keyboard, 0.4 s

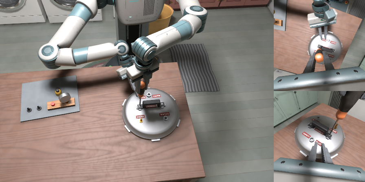R 42 1050 648, 37 76 -54, -82 0 -57, 18. L 43 884 572, 0 100 0, 84 0 54, 29. Base. Camera 1109, 2 85 53, 100 -3 0

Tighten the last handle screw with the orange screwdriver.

L> r8 s1 e12 x10
